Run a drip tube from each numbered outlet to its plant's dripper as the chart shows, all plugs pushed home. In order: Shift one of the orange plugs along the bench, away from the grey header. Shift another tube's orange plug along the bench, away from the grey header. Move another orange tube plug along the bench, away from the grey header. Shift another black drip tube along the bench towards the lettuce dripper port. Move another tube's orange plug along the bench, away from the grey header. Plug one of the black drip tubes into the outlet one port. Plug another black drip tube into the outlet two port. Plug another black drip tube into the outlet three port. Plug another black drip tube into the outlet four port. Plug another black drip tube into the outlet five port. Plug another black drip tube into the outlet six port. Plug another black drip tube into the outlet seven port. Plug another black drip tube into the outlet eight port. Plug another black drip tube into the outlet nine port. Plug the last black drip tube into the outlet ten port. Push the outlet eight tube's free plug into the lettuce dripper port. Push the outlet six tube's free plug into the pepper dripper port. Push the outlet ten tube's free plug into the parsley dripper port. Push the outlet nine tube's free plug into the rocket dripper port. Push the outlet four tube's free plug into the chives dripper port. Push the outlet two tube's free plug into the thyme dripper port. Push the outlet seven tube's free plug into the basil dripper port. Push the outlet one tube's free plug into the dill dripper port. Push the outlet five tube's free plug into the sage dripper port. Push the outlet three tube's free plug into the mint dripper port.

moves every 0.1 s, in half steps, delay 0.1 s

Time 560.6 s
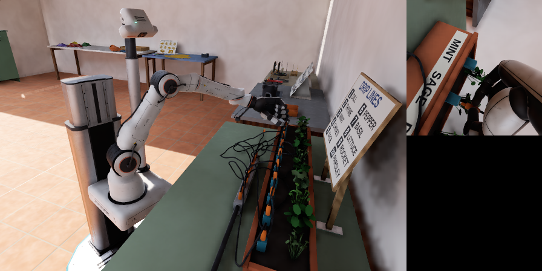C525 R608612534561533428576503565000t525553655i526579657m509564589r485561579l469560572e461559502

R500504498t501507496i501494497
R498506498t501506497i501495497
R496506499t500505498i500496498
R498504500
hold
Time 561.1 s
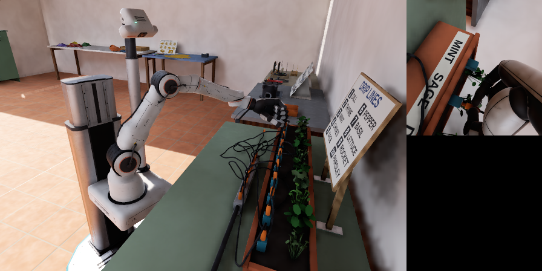C525 R608613534561532428576502565000t525553655i526579657m509564589r485561579l469560572e462559503

R498502498t502505497
Rt502506497i501495498
Rt502507496i501494497
Rt502509496i501493496
R500502498500504500500t502512494i502490494m500500501
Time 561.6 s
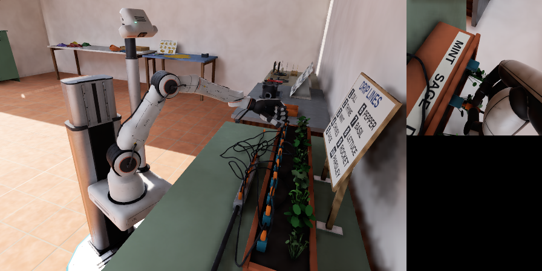C525 R608614534561532428576502565000t525553654i526579657m509564589r485561579l469560572e462559503

R500506498500510500500t503515493i503487493
R498510498
R497512495500492500500t503515492i503486492
R493514492500476500500m500500499
R491514492500470500500
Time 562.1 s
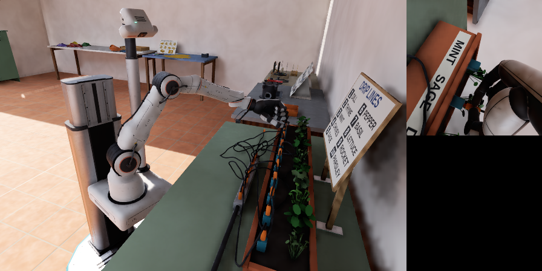C525 R608615534560532427577501564000t524554655i527579657m509564590r485561579l469560572e462560503

R493516494500480502500
R497518495500504502500
R501516496500524502500
R502516498500532502500
R500516498500524502500
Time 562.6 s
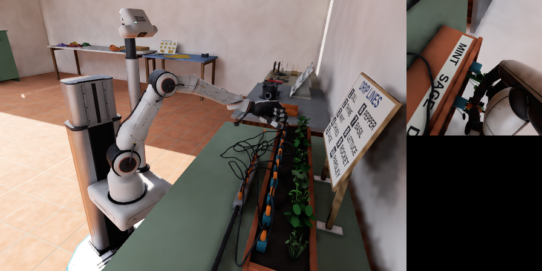C525 R608616533563532429575501567000t523554654i528580657m509564589r485561579l469560572e462560503

R496516497498500502500
R495510495498484502500
R496504497500492500500
R498500498500502500500t506514493
hold
